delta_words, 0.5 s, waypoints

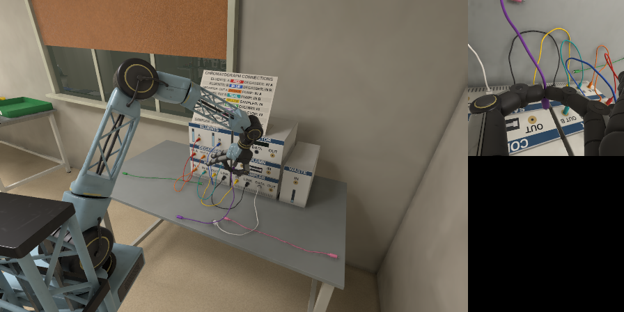R 12 580 982, -27 92 27, -91 -34 26, 0, tips 0 -14 158, 30 116 164, 0 7 160, -30 119 162. Base. Camera 774, 2 45 89, 100 -4 0

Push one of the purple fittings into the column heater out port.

R right 35 down 49 away 67 tipright 1 open 1t500504498i500499500m500496497r500501499 B500500500
